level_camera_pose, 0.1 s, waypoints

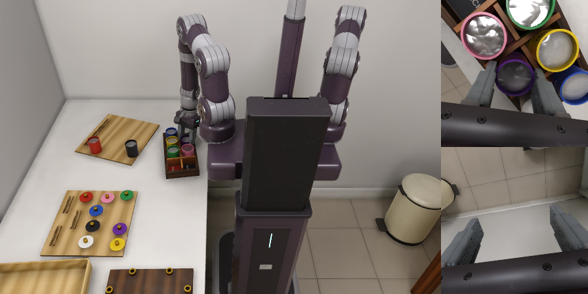R 456 960 1243, 0 100 0, -100 0 -1, 94. L -132 1005 1170, -10 98 -15, -81 1 59, 49. Base. Camera 1072, 1 67 74, 100 -1 0
R614740561500600500400500499094 L467751542490598485419501559049 B500500500

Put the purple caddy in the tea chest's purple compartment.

L467752542490598485419501559059
